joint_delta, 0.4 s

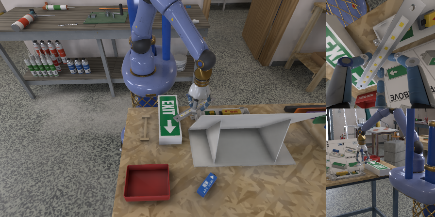R joints -19 28 18 105 -11 49 12, 433 248 96, 0 -1 -100, 85 52 0, 40, tips 0 -30 147, 23 13 146, -23 14 146. Torso joints 490. Base. Camera 1011 53 691, -70 5 -71, 7 100 -1

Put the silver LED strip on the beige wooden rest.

R629461533566495480235485t500506498i499496499m500495499
